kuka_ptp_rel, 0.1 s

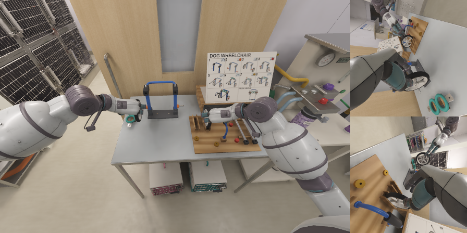R joints 18 42 -7 126 64 -66 -71, 583 -225 1026, 66 -1 -75, 1 100 0, 29, tips 21 33 153, 33 83 154, 9 83 154. L joints 51 63 -49 125 65 -45 -49, 613 177 1072, 67 0 -74, 0 100 0, 12, tips 21 -42 153, 33 -75 154, 9 -75 154. Torso joints 556. Head -3 47. Camera 124 -4 1536, 68 -3 -73, -5 -100 0

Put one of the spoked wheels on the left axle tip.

R: PTP_REL {A1 0.08, A2 -0.05, A3 0.10, A4 -0.05, A5 0.22, A6 -0.12, A7 -0.36}
R: GRIP(29.2)
L: PTP_REL {A1 0.78, A2 -0.55, A3 -0.19, A4 -3.17, A5 2.89, A6 0.39, A7 -3.79}
L: GRIP(0.2)
